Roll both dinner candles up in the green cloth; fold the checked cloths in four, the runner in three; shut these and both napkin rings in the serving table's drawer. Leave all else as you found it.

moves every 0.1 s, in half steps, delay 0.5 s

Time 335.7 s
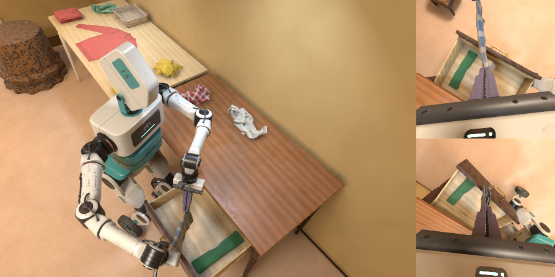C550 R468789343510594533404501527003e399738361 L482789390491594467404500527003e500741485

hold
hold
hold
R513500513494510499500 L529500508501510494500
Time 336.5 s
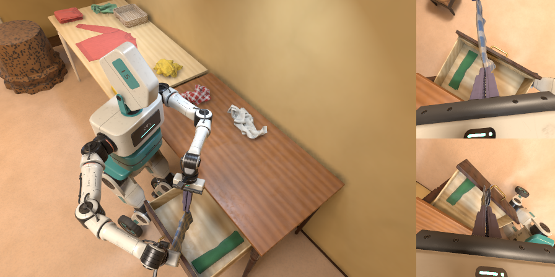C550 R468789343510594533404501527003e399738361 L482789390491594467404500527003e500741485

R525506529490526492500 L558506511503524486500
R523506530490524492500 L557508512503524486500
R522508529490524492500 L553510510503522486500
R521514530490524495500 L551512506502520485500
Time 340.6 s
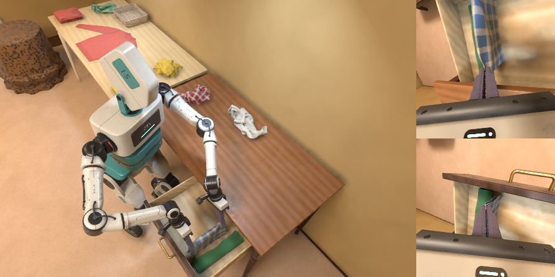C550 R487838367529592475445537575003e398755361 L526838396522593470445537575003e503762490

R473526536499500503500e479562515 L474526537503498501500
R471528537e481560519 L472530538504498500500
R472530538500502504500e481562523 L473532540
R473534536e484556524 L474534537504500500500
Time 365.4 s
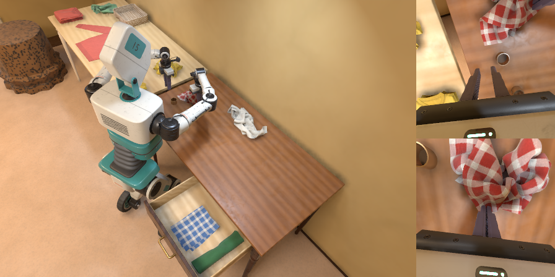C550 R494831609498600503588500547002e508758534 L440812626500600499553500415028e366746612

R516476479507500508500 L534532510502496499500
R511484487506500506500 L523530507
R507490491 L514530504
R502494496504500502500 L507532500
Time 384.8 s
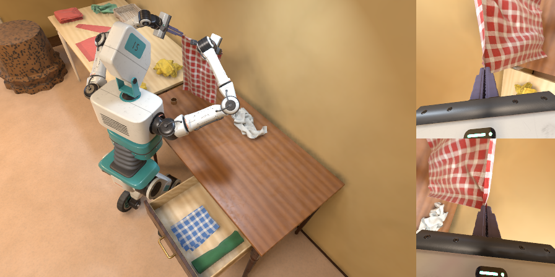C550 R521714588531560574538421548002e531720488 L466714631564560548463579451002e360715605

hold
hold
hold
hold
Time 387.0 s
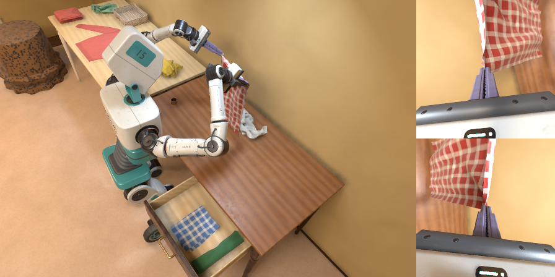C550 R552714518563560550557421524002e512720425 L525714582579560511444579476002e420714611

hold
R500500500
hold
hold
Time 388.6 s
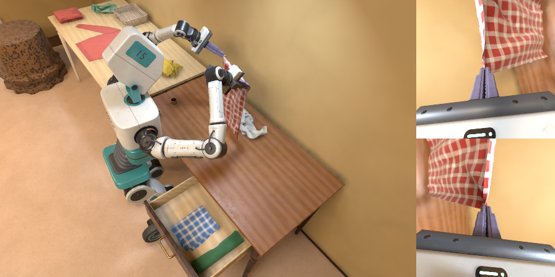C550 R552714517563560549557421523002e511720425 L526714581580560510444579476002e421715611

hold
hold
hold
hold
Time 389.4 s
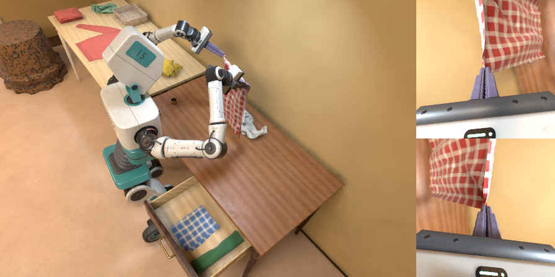C550 R552714517563560549557421523002e511720425 L526714581580560510444579476002e421715611

hold
R493506524499494502500 L477506517499494502500
R487512550498488503500 L455514534497488505500
R484516560497486505500 L447516541497486505500
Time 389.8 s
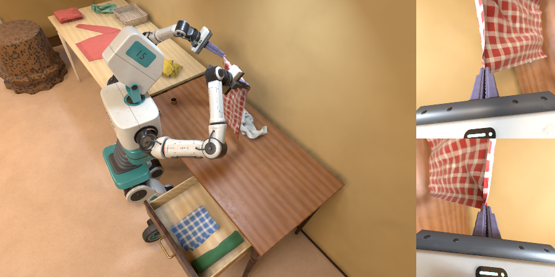C550 R552714517563560549557421523002e511720425 L526714581580560510444579476002e421715611

R487516555497486505500 L451516537499486506500
R488516546498486503500 L455516530499486506500
R488518541501486503500 L460518526497486505500
R489518535500486504500 L466520524497486505500
R490516529498488503500 L472518521500488504500
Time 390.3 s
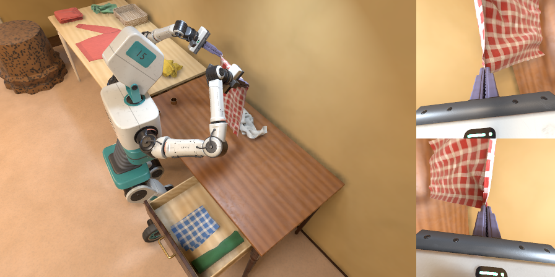C550 R551716524559562552557423528002e513720430 L520716586578561514444578472002e415716615

R492518523498492503500 L477518517500492504500
R491518520499494502500 L480518514498494503500
R490518517499496502500 L483520513498496503500
R492520514498496503500 L484520512498496503500
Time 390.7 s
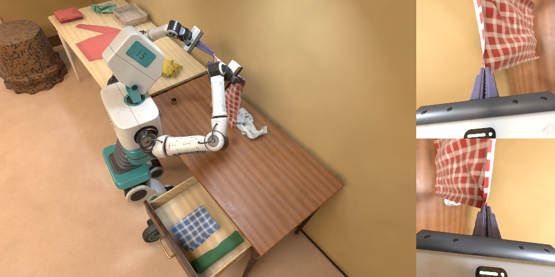C550 R548719533553564556556424534002e514721434 L511719592574564520444576466002e411716617

R495520513 L485520510498496503500
R496520511498498503500 L488520509498496503500
R495520509496498502500 L490520506498498503500
R495520504496496502500 L488520500498498503500
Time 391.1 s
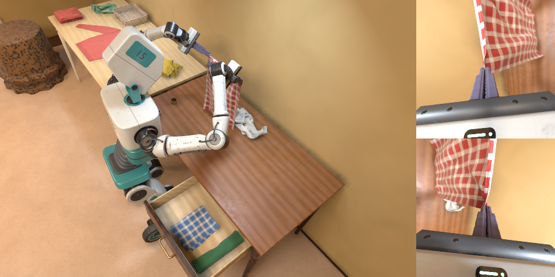C550 R546723538547566559555426539002e515722437 L506723596571566524445574461002e408718619

R493522496497498505500 L487522495497498505500
R490522490496500507500 L484522488494498506500
R481520485494500506500 L478520483494500506500
R472520480494500506500 L472520480495500509500
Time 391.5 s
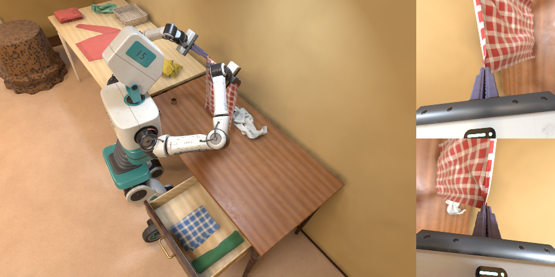C550 R545728541544568559556428541002e516723439 L503728598569568525444572459002e405720621

R466520474493500508500 L468520475495500509500
R462522469492500509500 L464522470493500508500
R460524470493500508500 L461524471493500508500
R460528470492500509500 L460528473492500509500
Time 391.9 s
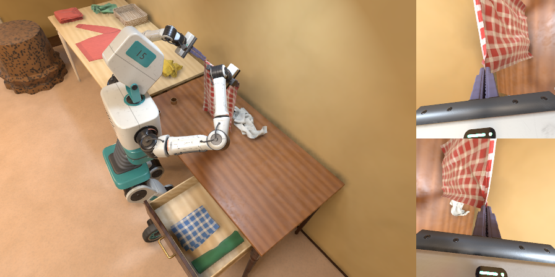C550 R542733541540571557558432544002e516725438 L499733596566571524442568455002e404721622

R459532467491500511500 L460532470491500511500
R457536466489500515500 L459536467490500513500e489500503
R453542466489500515500 L455540465489500515500
R452546463488500516500e496504479 L451544465488500516500
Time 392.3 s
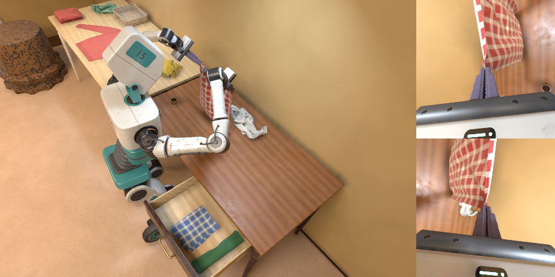C550 R536737536537575554561436547002e516726435 L493737591562575521439564453002e403722623

R450550462488500516500 L448550461488500516500
R450550462487500515500 L449550460488500516500
R450550462487500515500 L450548462488500516500
R453546462488500516500 L453548466488500516500
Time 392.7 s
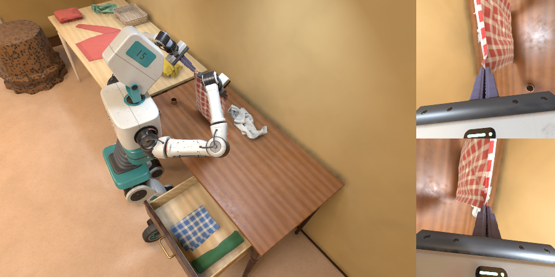C550 R527744529531581550566444550002e515727431 L484744585556581517434556450002e401722623

R455544465489498515500 L455546465489500515500
R459544467489500515500 L457542466489500515500
R458542469489500515500 L458540469489500515500
R460542470488500514500 L460542470490500513500
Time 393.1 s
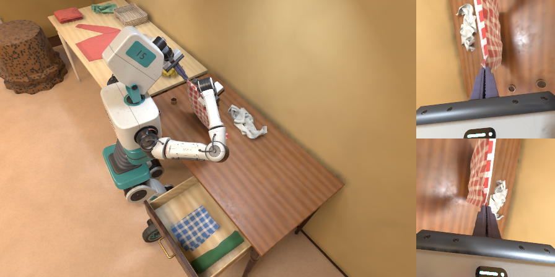C550 R516754521522588543572456554002e515729426 L473754577547588510429544445002e399724624

R461540471489500512500 L460542470490500513500e493510505
R461540471490500513500 L461540471489500512500e492510502
R462540469490500513500 L463538472490500513500e495512504
R463538472490500513500 L463540472490500513500
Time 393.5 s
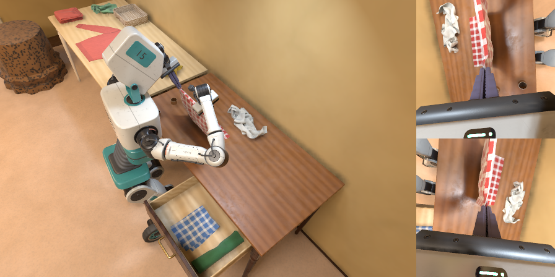C550 R506764513512593536576468557002e514733422 L463764569537593502425531442002e398727625

R465538473490500513500 L465538473490502513500
R468536475490500513500 L468534475490502513500
R481522485 L481520485
L493508496
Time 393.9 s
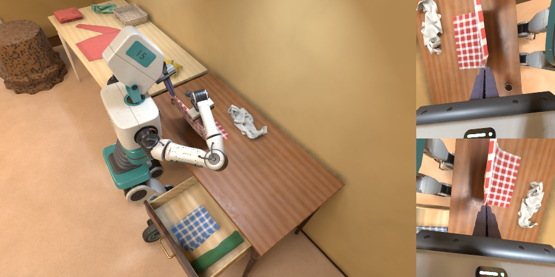C550 R497773506503596528578480559002e514736420 L454773563528596495422520440002e397730626

hold
hold
R500500500
hold
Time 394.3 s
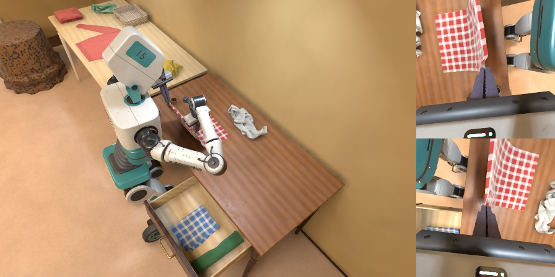C550 R490781500494597522580492560002e513739417 L447781557519598489421508440002e397733627

hold
hold
hold
hold
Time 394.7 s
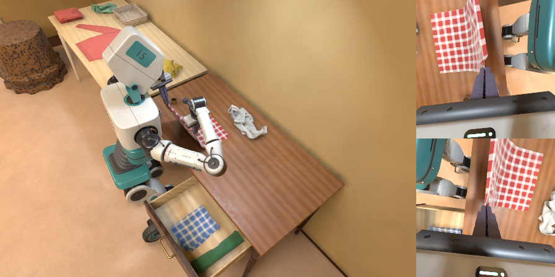C550 R489782500493598521580493560002e513740417 L446782556518598488420507440002e397734627

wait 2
R507508508499500502500 L508508509499500502500
R513516517496500502500 L519516520499502502500
R518522522496502502500 L525522528496502502500
R521524524498504503500e506504513 L527524529496502502500
R524524523 L530524529499502502500
R528526523499502502500 L534526529499504502500
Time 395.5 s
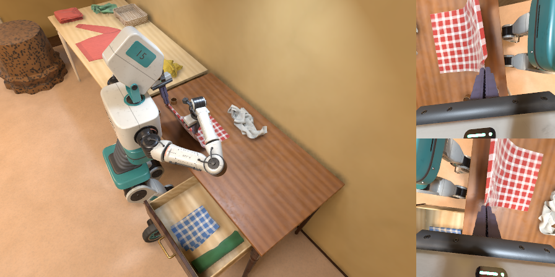C550 R489782500493598521580493560002e513740417 L446782556518598488420507440002e397734627

R534530526496504502500 L539530532498504503500
R536532530495504504500 L543532534497502505500
R541536533496504507500 L546534536497502505500
R544540532496502507500 L550538538497504505500
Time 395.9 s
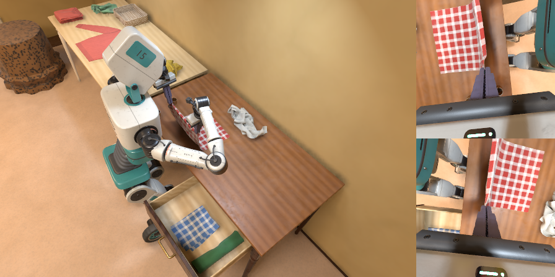C550 R492787504491598519581496559002e515741421 L451787561516598485419504441002e395738628

R546542533495502504500 L550540538496504507500e520516498
R543542534495504504500 L550542538494502506500e521514496
R541544533497504505500 L548544537495500504500
R540546530496502507500 L546546533497502505500
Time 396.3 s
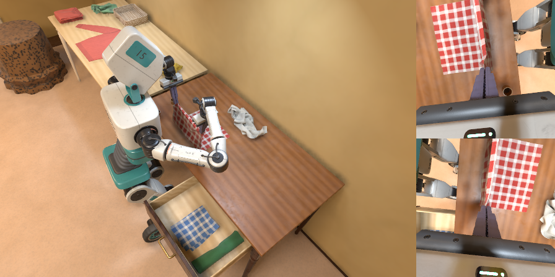C550 R499793510489598517582499557002e517744426 L459793568512598483418501443002e396743629

R541548528496502507500 L544548532496502507500
R540550527496502507500 L542550531496500507500
R536550525494502506500 L539550529496500507500
R533548523494502506500 L535548524497502505500
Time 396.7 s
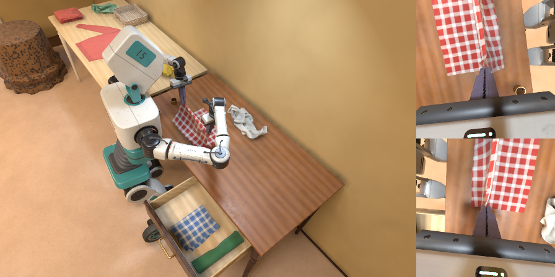C550 R509802517484598514583506556002e519748434 L470802576507598479417494445002e401747628

R528544520497502505500 L529544521497502505500
R525542517497502505500 L529542519497500505500
R522540515497500505500 L525540517497500505500
R520540514496500507500 L522538515497500505500
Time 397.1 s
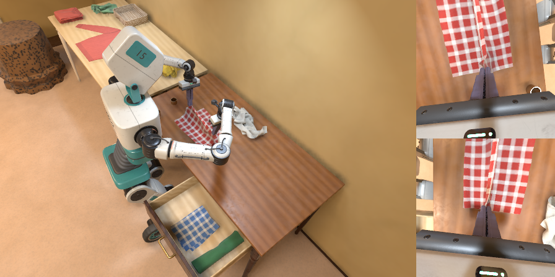C550 R518812524478597511583513554002e520753443 L480812583501597476417487446002e409751625

R516538512494502506500 L518538513497500505500
R513532510495502504500 L515534511497500505500
R509520505 L509520508
hold
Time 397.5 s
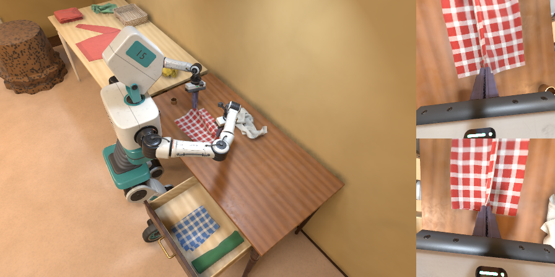C550 R524822528473596508583519553002e519757451 L487822588496596472417481448002e416756622

hold
hold
hold
hold
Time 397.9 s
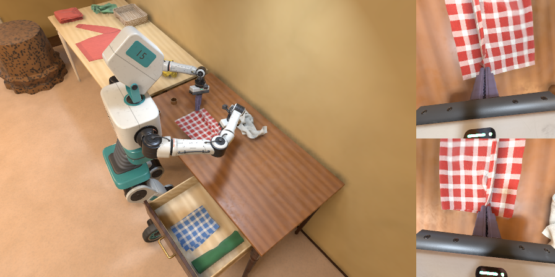C550 R528830531469595505582525551002e518761459 L491830591491595470418476448002e422760618

R503500502 L505500503
R507502504 L510502506
R507504504 L512504507
R508504502 L512504507
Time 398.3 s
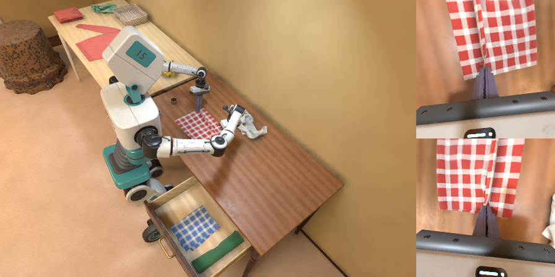C550 R528831531469595505582524551002e518761460 L491831591491595470418476448002e423760618

R508502502 L512504507
R508502502 L511502509
hold
L503500502
hold
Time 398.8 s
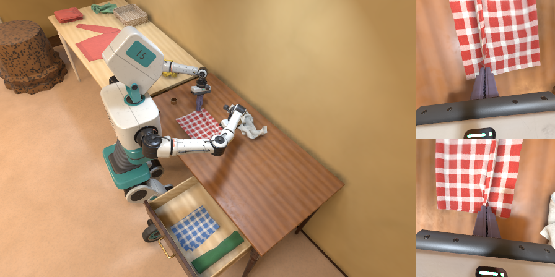C550 R529832532469595505582525551002e518761462 L493832593491595470418476448002e425760616

hold
R503500502500500500516 L501498503500500500515
R505498503500500500533 L502498504500500500533
L505498503
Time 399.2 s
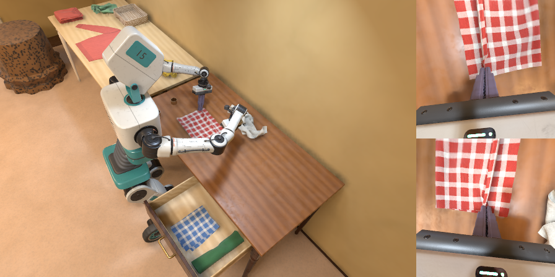C550 R531832532469595505582525551002e517761463 L495832594491595469418476448002e426760615

R502498501 L503498502
L502498501
R501498503
R502494501 L502494501
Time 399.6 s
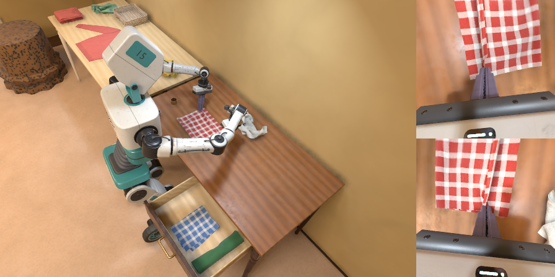C550 R531832532469595505582524551002e517761463 L495832594491595470418476448002e427760615

R504486500 L501486503
R507474499 L503474506
R511464501 L503464511
R515452502 L504452514
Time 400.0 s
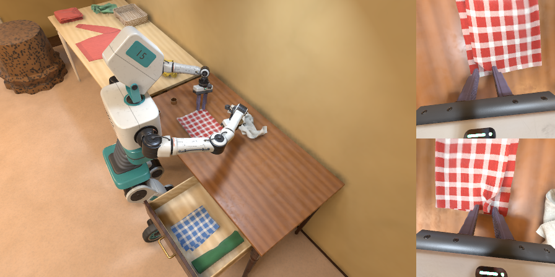C550 R531832533469595505582524551035e517761463 L496832594491595470418476448035e427760615

R515448502 L504448514
R509466500 L504464509
R502488501
hold
